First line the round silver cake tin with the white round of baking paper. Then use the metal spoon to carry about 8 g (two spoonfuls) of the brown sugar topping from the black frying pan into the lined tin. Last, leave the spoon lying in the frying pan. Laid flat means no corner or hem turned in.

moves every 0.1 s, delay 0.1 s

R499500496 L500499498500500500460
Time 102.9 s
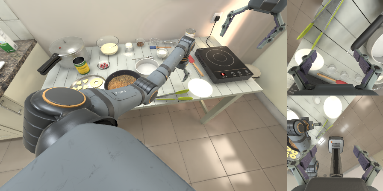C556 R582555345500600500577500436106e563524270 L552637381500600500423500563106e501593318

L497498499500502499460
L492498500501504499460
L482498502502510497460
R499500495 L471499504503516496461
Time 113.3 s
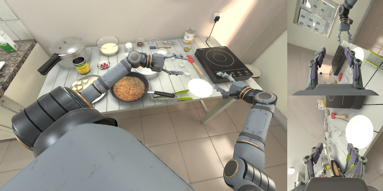C556 R608625361472542586514591460076e576603246 L547593358600509496490589455060e429606309

L510481496481482495500
L510481496481483495500
L510481496481483494500
L510481496481483494500
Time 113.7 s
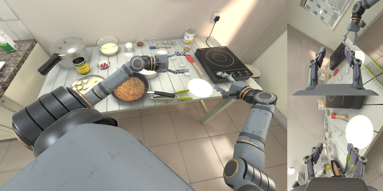C556 R608625361472542586514591460076e576603246 L550588357599505514505578438060e429608305

L510481496482483494500
L508483497484485495500
L507485498486487496500
R500499499 L504489499490490497500
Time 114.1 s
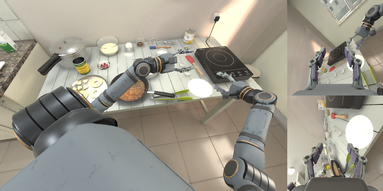C556 R608625361472542586514591460076e576603247 L553583356595503530521564426060e437615298

L503492499493493498500
L501495499496496499500
hold
hold
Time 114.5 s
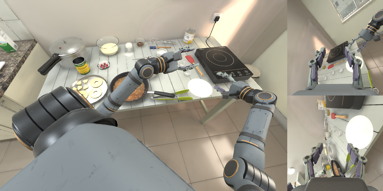C556 R608625361472542586514591460076e575603247 L554580357593504537528558423060e445620294

hold
hold
hold
hold
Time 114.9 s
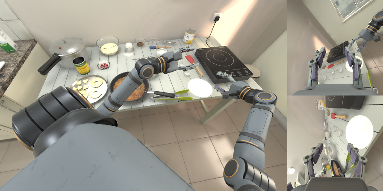C556 R608625361472542586514591460076e576603247 L554580357593504537528557423060e445620293

R499498497
R499497497
hold
hold
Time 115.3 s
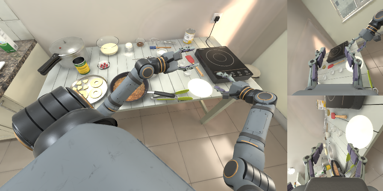C556 R608625361472542586514591460076e575603246 L554580357593504537528558423060e445620293

hold
hold
R500500499 L499501499
R500505499e502504501 L499505499e502507500
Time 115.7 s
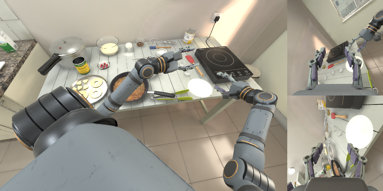C556 R608625361472542586514591460076e575603246 L554580357593504537528558423060e445620294

R500512499e502512501 L499512499e502514500
R499520499e501520501 L500520499e503523501
R499527499e501525501 L500527499e503528499
R499532499e501527501 L500532499e502530497
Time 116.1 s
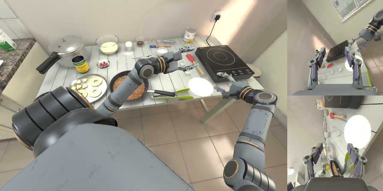C556 R604623357473542587513591460076e570601243 L550579354593504535527558423060e440617293

R500532499e501527501 L500532498e502530497
R500530498e502527501 L499530498e502530498
R500528498e502527501 L499529498e502530499
R500528498e501527501 L499528499e502529500
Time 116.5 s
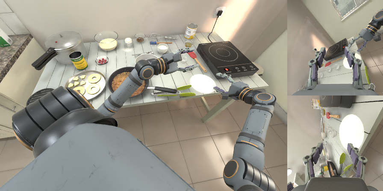C556 R608628359473542587513591460076e574604245 L554584356593504536527558423060e444621293

R499528499e501527501 L500529499e502529500
R499527499e501527501 L500527499e502529501
R499528499e501527501 L500528499e502529500
R500527499e501527501 L499527499e502529500
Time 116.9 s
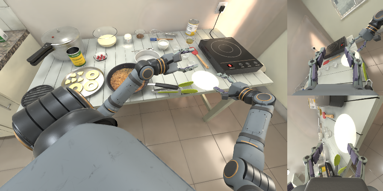C556 R608626361472542586513591460076e575602247 L554582357593504537528558423060e444619293

R500527499e501527501 L499526499e502529501
R500527499e502527501 L499527499e502529501
R499527499e501527501 L500527499e502529501
R499528500e501527501 L500527499e502529500
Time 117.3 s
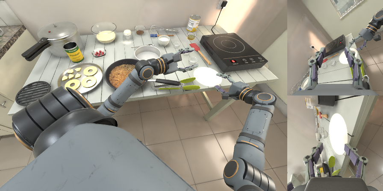C555 R608625361473542587513591460074e573601247 L553581358593504536527558423060e443618295

R499526500e501527501 L500524500e502528502
R499520499e501524501 L500518499e502525505
hold
hold
